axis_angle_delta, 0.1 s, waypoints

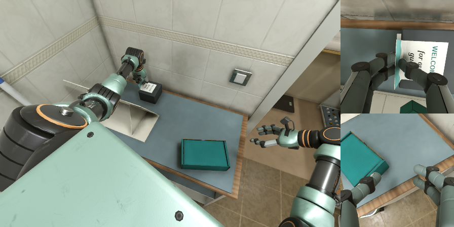R 584 -63 184, 3 69 -72, 98 -16 -12, 52, tips 0 -35 145, 12 34 146, -12 34 146. L 565 625 117, 19 20 -96, 28 -95 -14, 0, tips 0 9 145, 12 -5 146, -12 -4 145. Base. Head 38 54. Camera 113 47 770, 46 36 -81, 61 -79 0

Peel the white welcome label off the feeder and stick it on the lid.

right position: 0.0 0.1 0.0; rotation: 0.49 0.78 0.39 0.7; gripper: 5.2; thumb: 0.0 0.0 0.0; index: 0.0 0.0 0.0; middle: 0.0 0.0 0.0
left position: -0.1 0.1 0.0; rotation: 0.96 -0.18 -0.22 0.1; thumb: 0.0 -0.9 -0.4; index: 0.0 0.7 -0.3; middle: 0.0 0.4 -0.1
base: 0.0 0.0 0.0
head: -0.3 0.0
